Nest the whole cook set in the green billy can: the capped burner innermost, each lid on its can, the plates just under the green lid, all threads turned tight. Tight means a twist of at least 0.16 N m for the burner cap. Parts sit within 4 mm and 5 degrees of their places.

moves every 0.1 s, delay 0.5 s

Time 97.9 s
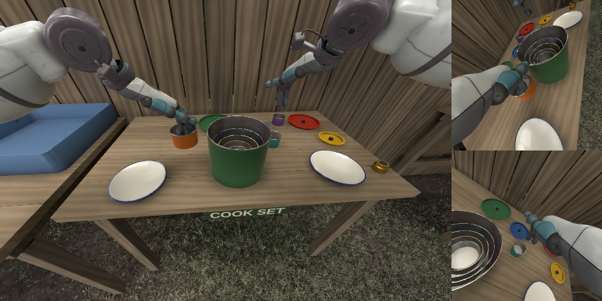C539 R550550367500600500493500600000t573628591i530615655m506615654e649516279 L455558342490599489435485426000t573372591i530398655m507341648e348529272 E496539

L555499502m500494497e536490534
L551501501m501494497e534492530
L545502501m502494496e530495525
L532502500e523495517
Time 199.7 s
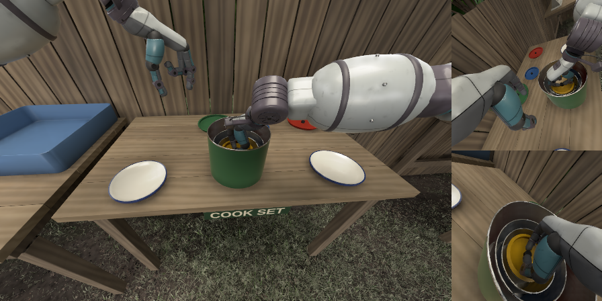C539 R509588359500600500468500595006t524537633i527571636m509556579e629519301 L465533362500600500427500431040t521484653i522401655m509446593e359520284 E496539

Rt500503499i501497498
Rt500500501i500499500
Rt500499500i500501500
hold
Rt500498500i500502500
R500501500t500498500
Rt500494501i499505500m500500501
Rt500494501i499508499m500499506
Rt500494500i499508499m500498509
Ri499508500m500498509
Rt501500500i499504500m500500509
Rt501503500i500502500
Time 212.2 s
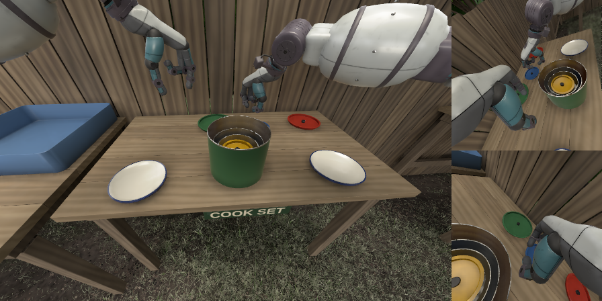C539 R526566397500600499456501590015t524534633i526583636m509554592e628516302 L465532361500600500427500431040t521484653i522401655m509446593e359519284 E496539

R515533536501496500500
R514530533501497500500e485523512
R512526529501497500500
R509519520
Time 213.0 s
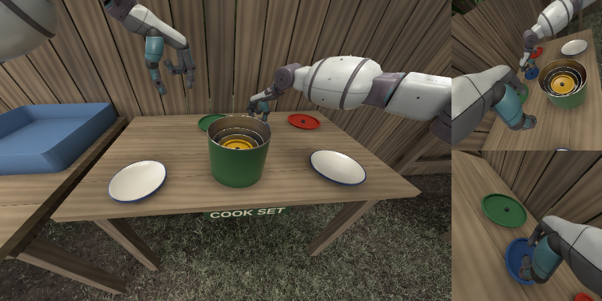C539 R540594428500600499446501584015t524534633i526583636m509554592e617534312 L465532361500600500427500431040t521484653i522401655m509446593e359519284 E496539

R500501501
hold
hold
hold
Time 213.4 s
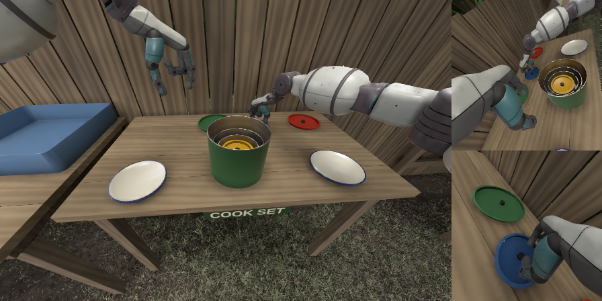C539 R542599433500600499444500583015t524534633i526583636m509554592e615536314 L465532361500600500427500431040t521484653i522401655m509446593e359520284 E496539

R498509499
R497517498
R497519498
R498515500501499500500
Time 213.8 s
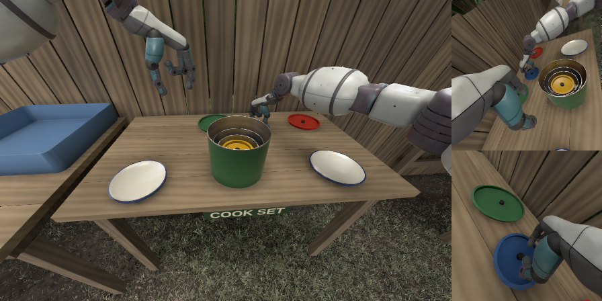C539 R542599433500600500444500583015t524534633i526583636m509554592e615536314 L465532361500600500427500431040t521484653i522401655m509446593e359520284 E496539

R499511500
R500508500
R500505500
hold
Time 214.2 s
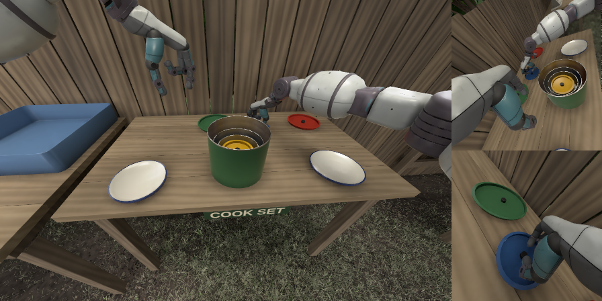C539 R541605433500600500444500583015t524534633i526583636m509554592e614538314 L465532361500600500427500431040t521484653i522401655m509446593e359520284 E496539

hold
Rt500503500i500496500
Rt500505500i500495500
hold
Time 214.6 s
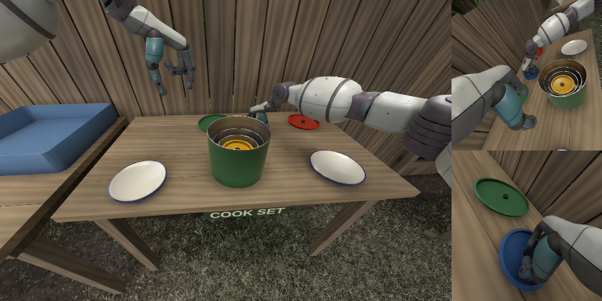C539 R541608433500600501444500583015t524534633i526583635m509554592e614540314 L465532361500600500427500431040t521484653i522401655m509446593e359520284 E496539

Rt500498500i500495500
Ri500495500
hold
Ri500496500
Ri500496501
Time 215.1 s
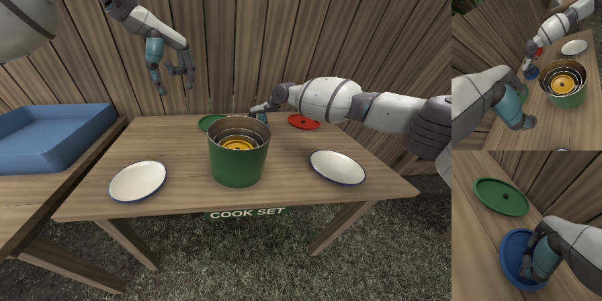C539 R541608433500600501444499583009t524537633i526578635m509554592e614540314 L465532361500600500427500431040t521484653i522401655m509446593e359520284 E496539

Ri500496501
Rt500502499i500499499
Rt501506498i501497497m500500498
Rt501510497i501494496m500499496
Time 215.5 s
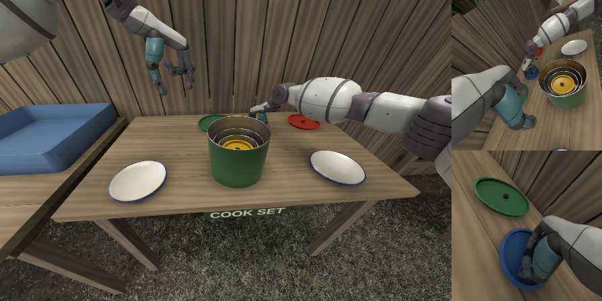C539 R541608433500600500444500583010t524534633i527574635m509554592e614540314 L465532361500600500427500431040t521484653i522401655m509446593e359520284 E496539

Rt501509497i501493496
Rt501509497i502491496m500500496
R500500500t501509497i502490496m500500496
Rm500500496
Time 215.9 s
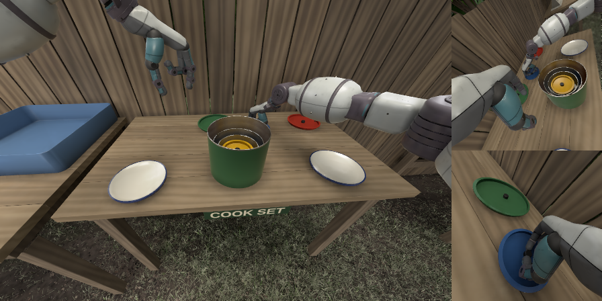C539 R541608433500600500444500583007t524535633i527571635m509554592e614540314 L465532361500600500427500431040t521484653i522401655m509446593e359520284 E496539

Rm500500496
R500496500
R500487499m500500496
R498475495
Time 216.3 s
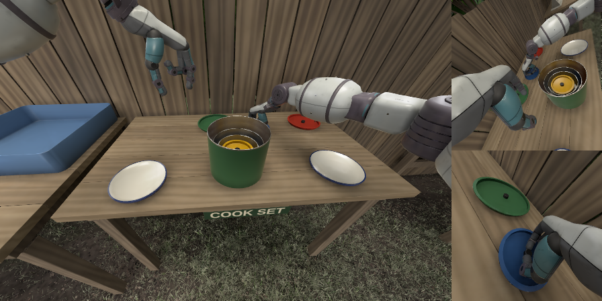C539 R541608433500600501444499583006t525537633i527572635m509554587e614540314 L465532361500600500427500431040t521484653i522401655m509446593e359520284 E496539

R495464488e509484494
R492458481m500501498e511481493
R490457474e514478490
R488458471e514478489
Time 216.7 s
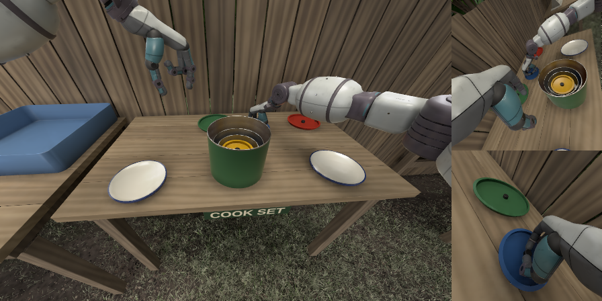C539 R541606432500600500444500583005t525537633i527571636m509554582e615539314 L465532361500600500427500431040t521484653i522401655m509446593e359520283 E496539

R487459470e513480489
R487459469
R487460469
R486460468
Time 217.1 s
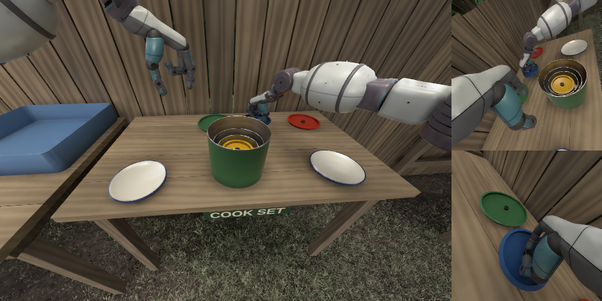C539 R538589425500600501444499583006t525537633i527571636m509555579e620530310 L465532361500600500427500431040t521484653i522401655m509446593e359520284 E496539

R486463466
R484470462e508485490
R481481457e509490490
R481492453e510494490
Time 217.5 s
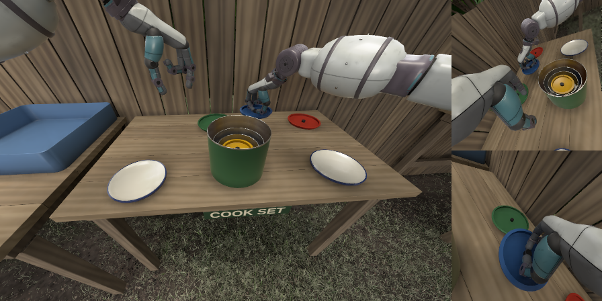C539 R532571411500600501444499583006t525537633i527571636m509555579e625520305 L465531361500600500427500431040t521484653i522401655m509446593e359519283 E496539

R481498452
R480500452498500500500
R479500451e506494493
R480500454e504495495
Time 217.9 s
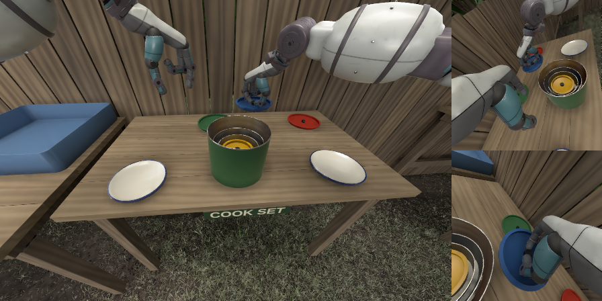C539 R525559395500600501444499583006t525537633i527571636m509555579e629514300 L465532361500600500427500431040t521484653i522401655m509446593e359519284 E496539

R483501459e501495497
R487502468e501497498
R491503479
R495501489
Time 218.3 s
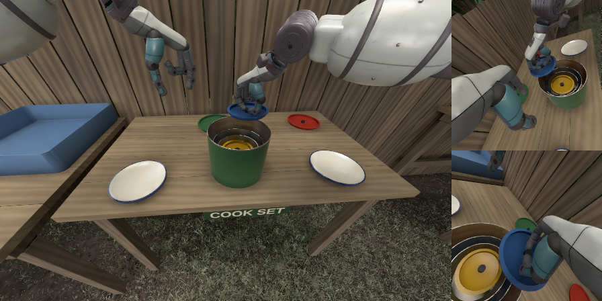C539 R516559374500600501444500583006t525537633i527571636m509555579e633511296 L465532361500600500427500431040t521484653i522401655m509446593e359520284 E496539

R497501495
R499501497
R499500498
hold
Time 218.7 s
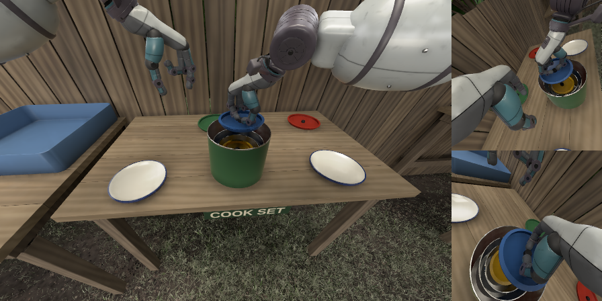C539 R510559360500600500444500583006t525537633i527571636m509555579e633509295 L465532361500600500427500431040t521484653i522401655m509446593e359520284 E496539

R500500500
hold
hold
hold
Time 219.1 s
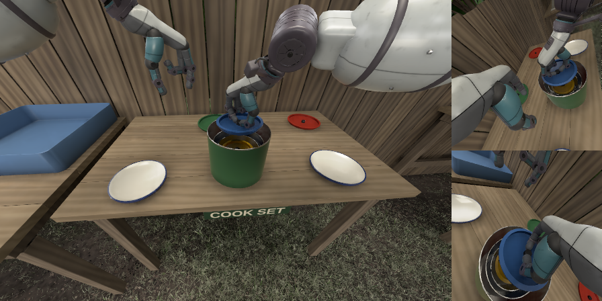C539 R510559358500600500444500583006t525537633i527571636m509555579e633509295 L465532361500600500427500431040t521484653i522401655m509446593e359519284 E496539

R500508500503500501500
R501518500505500501500
R502529500504500500500e506516500
R501535500502500500500
R500533500i501490494m500501499
R499525500
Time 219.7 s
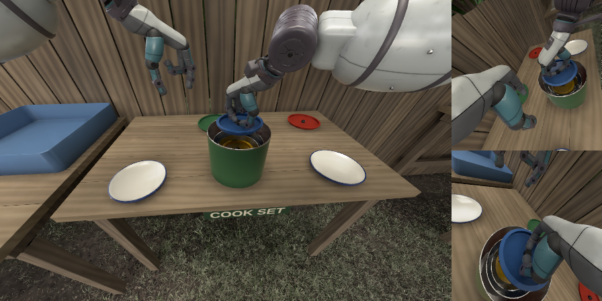C539 R510561358500600501444499583006t525537633i527571636m509555579e634510295 L465532361500600500427500431040t521484653i522401655m509446593e359519284 E496539

R499517500
R500513499
R500511499
R500510500e502509501
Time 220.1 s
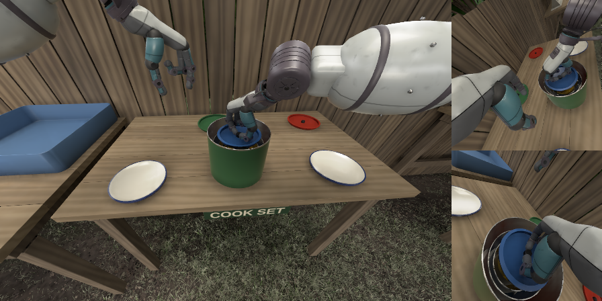C539 R510575359500600505444496583006t525537633i527571636m509555579e635516296 L465532361500600500427500431040t521484653i522401655m509446593e359520284 E496539

R500507500e501508501
R501505500e501504500
hold
R500501500
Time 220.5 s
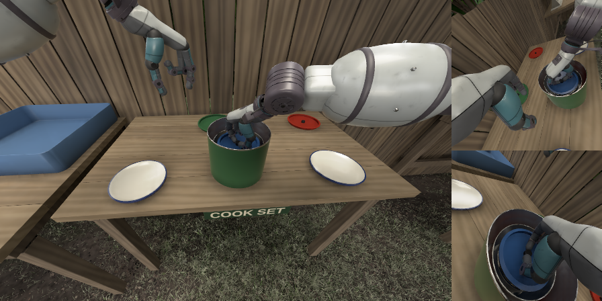C539 R510581358500600505444496583006t525537633i527571636m509556578e635518296 L465532361500600500427500431040t521484653i522401655m509446593e359520284 E496539

hold
hold
hold
Rt500504499i501495497
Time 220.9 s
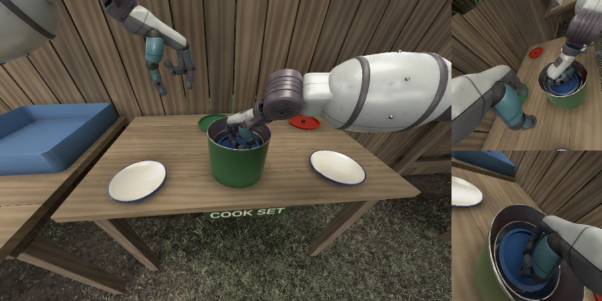C539 R510584358500600505444496583006t525537633i527571636m509556578e635521296 L465532361500600500427500431040t521484653i522401655m509446593e359520284 E496539

Rt501500500i500499500
Rt500499500i500501500
hold
Rt500499500i500501500
Rt500498500
Rt500495499i499505499m500500501
Rt500495500i499509499m500499506
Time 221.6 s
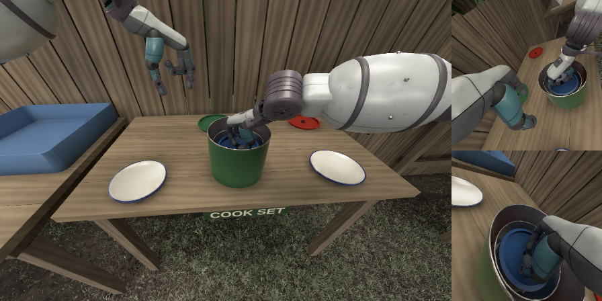C539 R510584359500600505444495583009t525536633i527573636m509556578e635521297 L465532361500600500427500431040t521484653i522401655m509446593e359520284 E496539

Rt500498500m500499507
Rt500502500i500503500m500500507
Rt500504500m500500507
Rt500504500m500500507
Rm500499506
hold
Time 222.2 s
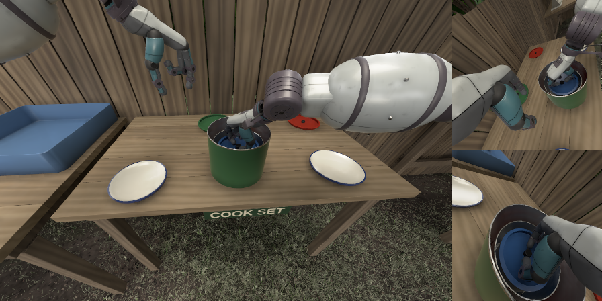C539 R510584359500600505444496583017t525531633i526581635m509555583e635521297 L465532361500600500427500431040t521484653i522401655m509446593e359520284 E496539

hold
R500491500
R500481500
R500469500
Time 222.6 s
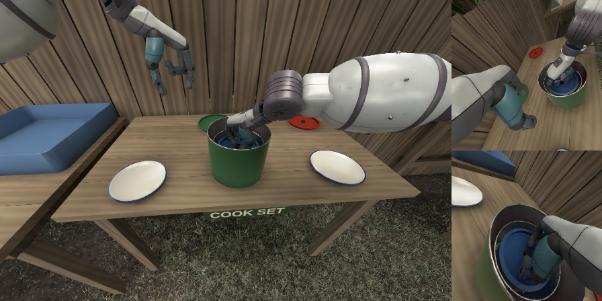C539 R510584359500600505444496583013t524535633i526581635m509555592e635521297 L465532361500600500427500431040t521484653i522401655m509446593e359520284 E496539

R500461500e500484496
R499460500e499485497
R500465500e499486497
R500475501
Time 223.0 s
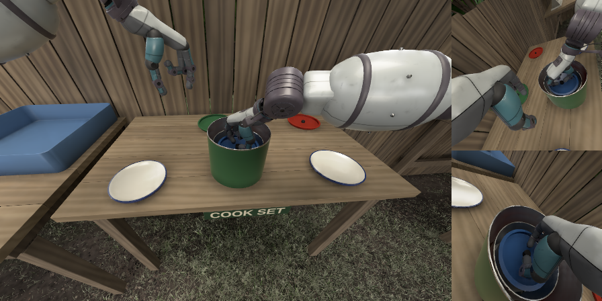C539 R510580358500600505444495583012t525535633i526581635m509554593e635518296 L465532361500600500427500431040t521484653i522401655m509446593e359520284 E496539

R500485501
R500493501
R500496500
R500498500
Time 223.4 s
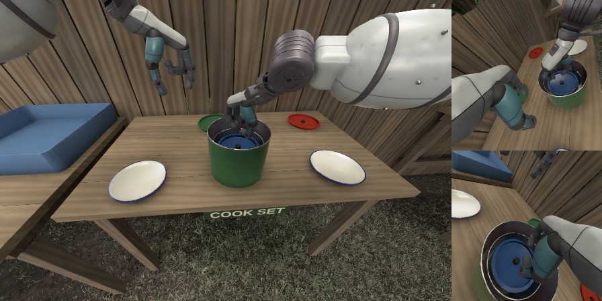C539 R510564358500600505444495583012t525535633i526581635m509554593e635512295 L465532361500600500427500431040t521484653i522401655m509446593e359520284 E496539

hold
R500500500
hold
hold
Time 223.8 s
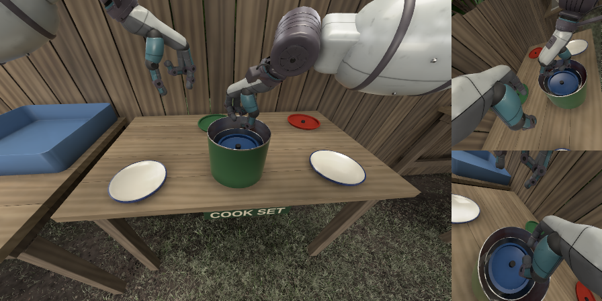C539 R510559359500600505444496583012t525535633i526581635m509554593e634509294 L465532361500600500427500431040t521484653i522401655m509446593e359520284 E496539

R507499506500502500500t499498500i499502500
R516499514500505500500
R526499522500507500500t500499500
R533499529500509500500e510506492
R538501533500511500500e510508492
R540504535499512500500e510507492
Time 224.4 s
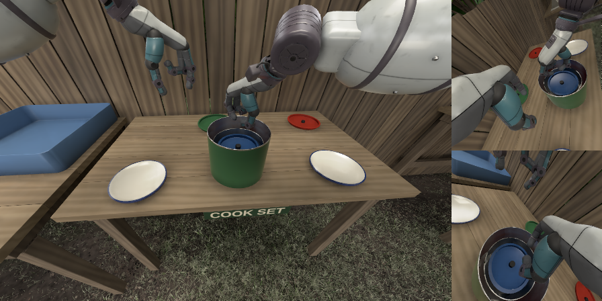C539 R511559360500600505445496583012t524535633i526581635m509554593e635509294 L465532361500600500427500431040t521484653i522401655m509446593e359520284 E496539

R540508535499512500500e508508494
R539512534500511500500e506509496
R538516534500511499500e505507497
R538518534500511499500e502508500
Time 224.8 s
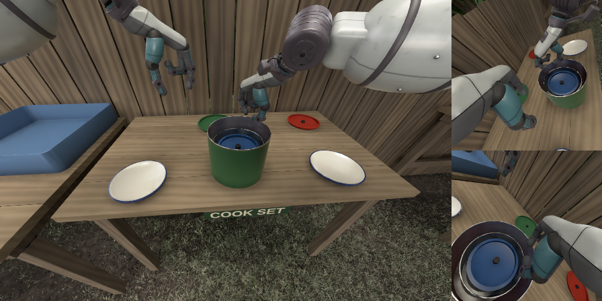C539 R524558371500600505456496590014t524534633i526583635m509554593e639511290 L465532361500600500427500431040t521484653i522401655m509446593e359520284 E496539

R538519533500511500500e503508499
R538519533501511500500e502508500
R538517533501511500500e501508501
R538519533500511499500e498508504
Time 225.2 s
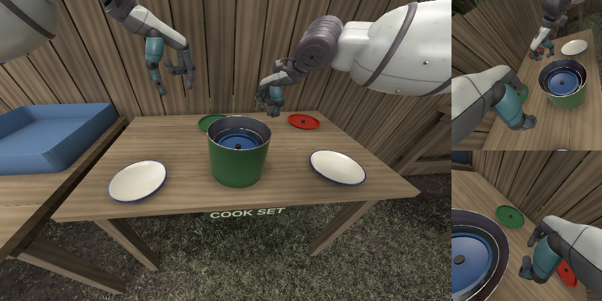C539 R542563386500600503472497596014t524534633i526583635m509554593e641515288 L465532361500600500427500431040t521484653i522401655m509446593e359520284 E496539

R538519534500511499500
R538518534500511500500
R538517533501511500500e495508508
R538519533501511500500e493509511
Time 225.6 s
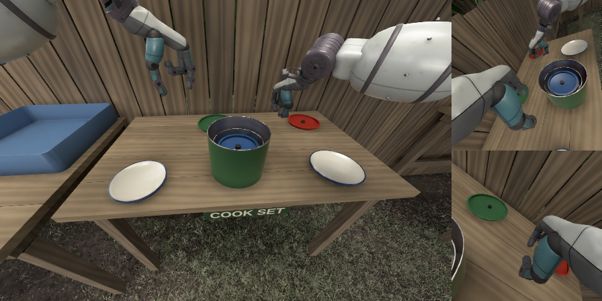C539 R558571400500600502488498599014t524534633i526583635m509554593e642519289 L465533361500600500427500431040t521484653i522401655m509446593e359520284 E496539

R538519533500511500500e490508512
R538519534500511499500e489509512
R537519534501511499500e486510516
R537519534501512499500e484509516
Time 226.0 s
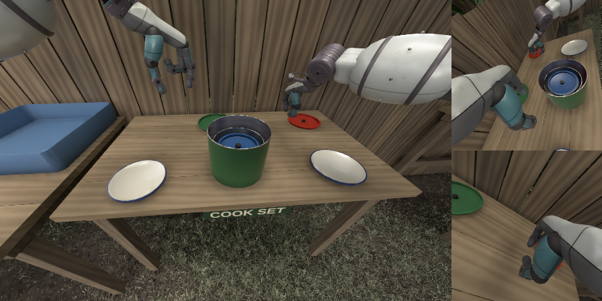C539 R575579414500600501505499600014t524534633i526583635m509554593e640521291 L465532361500600500427500431040t521484653i522401655m509446593e359519284 E496539

R537517534501511500500e481509519
R537519533501511500500e480512518
R535518531501510500500e478512520
R530515528501509499500e477512518
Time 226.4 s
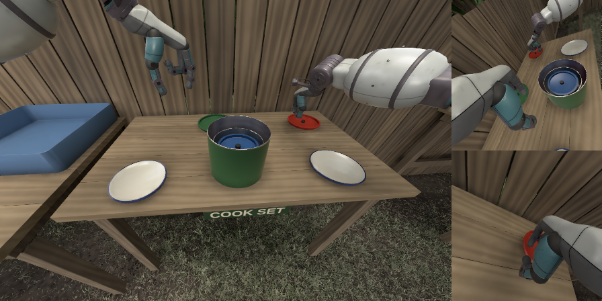C539 R592588429500600500521500598014t524534633i526583635m509554593e635525297 L465532361500600500427500431040t521484653i522401655m509446593e359520284 E496539

R521510520501507499500
R512506513501504499500
R506504507501502499500
R503502504
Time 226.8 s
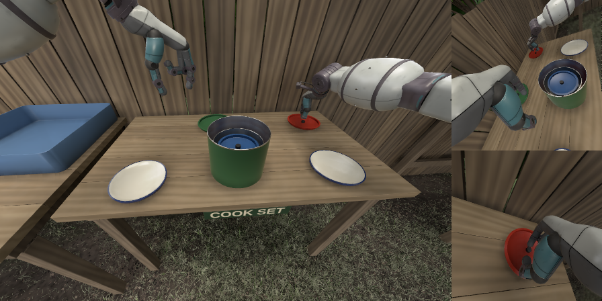C539 R608595443499600499537501593014t524534633i526583635m509554593e626530306 L465532361500600500427500431040t521484653i522401655m509446593e359519284 E496539

hold
R501500501
hold
hold
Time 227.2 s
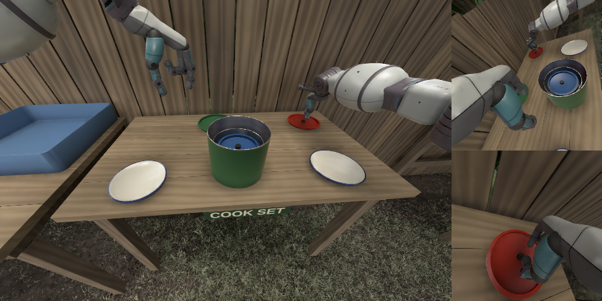C539 R615599449499600500543501590014t524534633i526583635m509554593e620533311 L465532361500600500427500431040t521484653i522401655m509446593e359520284 E496539

hold
R497508499
R495516499500501500500
R496519499
R498516500
R499512500
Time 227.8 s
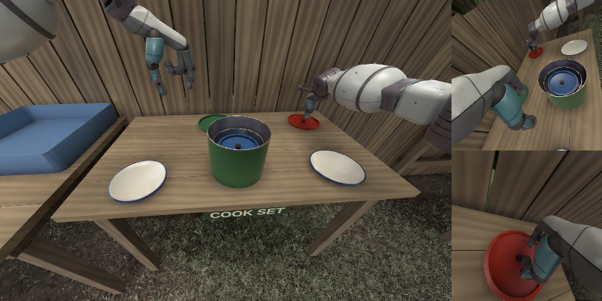C539 R616599450500600500544500590014t524534633i526583635m509554593e619534311 L465532361500600500427500431040t521484653i522401655m509446593e359520284 E496539

R500508500
hold
R500501500
hold
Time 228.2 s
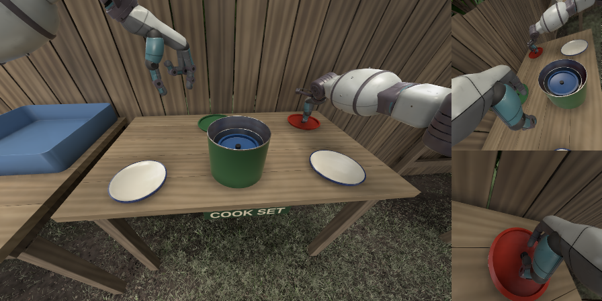C539 R614605449500600500544500590014t524534633i526583635m509554593e619536311 L465532361500600500427500431040t521484653i522401655m509446593e359520284 E496539

hold
Rt500503500i501497500
Rt500505500i501495500
hold
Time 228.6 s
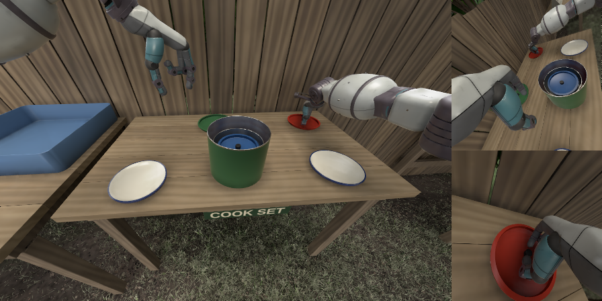C539 R614608449500600500544500590014t524534633i526583635m509554593e619537311 L465532361500600500427500431040t521484653i522401655m509446593e359520284 E496539

Rt500498500i500495500
Ri500496500
Ri500496500
Ri501495500
hold
Ri501495500
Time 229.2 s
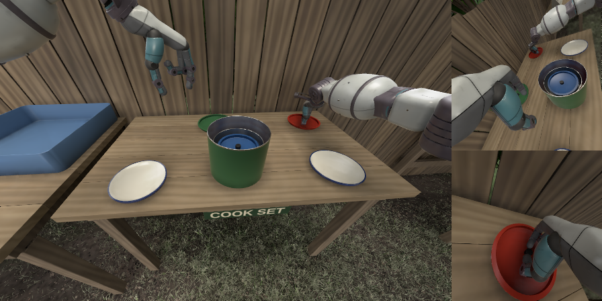C539 R614608449500600500544500590008t524538633i527577635m509554593e619537311 L465532361500600500427500431040t521484653i522401655m509446593e359520284 E496539

Rt500503499i500499499
Rt501508497i501496497m500500497
Rt501511496i501493495m500499496
hold
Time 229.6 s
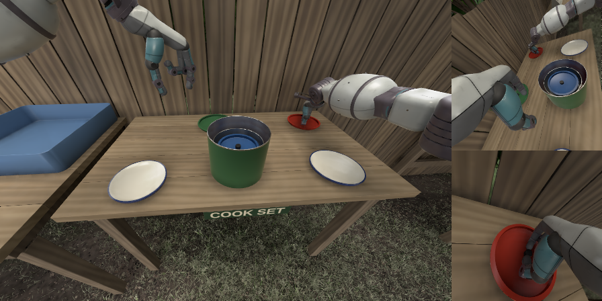C539 R614608449500600500544500590009t524534633i527572635m509554593e619537311 L465532361500600500427500431040t521484653i522401655m509446593e359520284 E496539

Rt501510497i502489496m500500496
Rm500500496
Ri502489495m500500496
Rt500510496m500500496
R499496499
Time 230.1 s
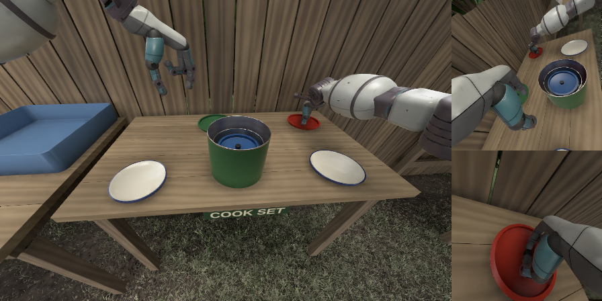C539 R614608449500600500544500590005t525537632i527572635m509554590e619537311 L465532361500600500427500431040t521484653i522401655m509446593e359520284 E496539

R498486498m500500496
R493475494500497500500
R483468485500493500500t501511496i502489494m500501497
R473468476499490500500t501512495i502488493
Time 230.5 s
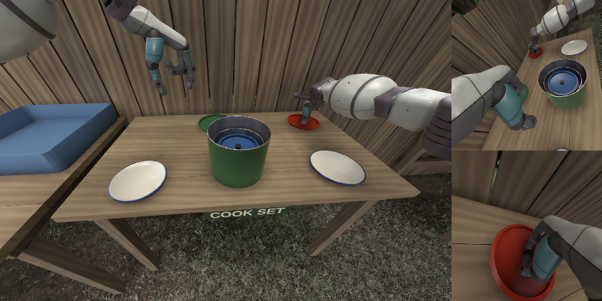C539 R614608449500600500544500590005t525537633i528571636m509553585e619537311 L465532361500600500427500431040t521484653i522401655m509446593e359520284 E496539

R466471470499488501500t501513495i502487492m500502498e525487480
R462476468499486501500
R462478467499485501500
R461477467499485501500
